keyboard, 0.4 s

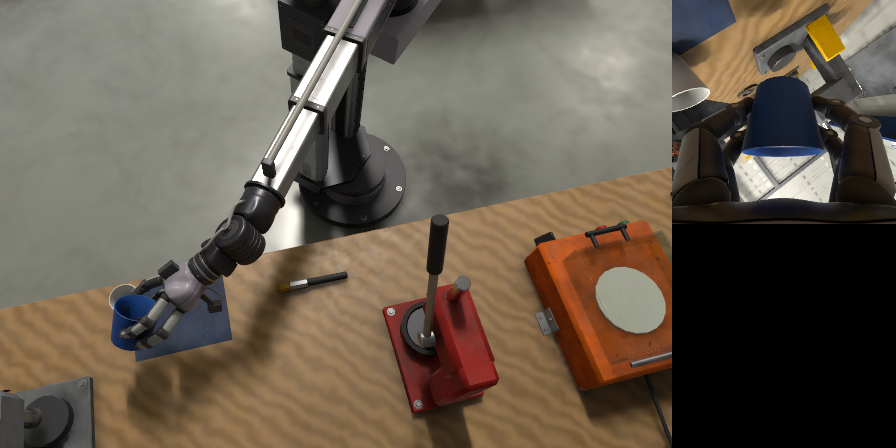R -343 913 229, -78 31 -55, 32 -55 -77, 59, tips 19 -39 146, 18 36 147, -18 37 146, -18 -38 146. Camera 1069, 2 90 43, 100 -3 0

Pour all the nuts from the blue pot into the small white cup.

> a49 r20 w12 k14 e7 l4 x15
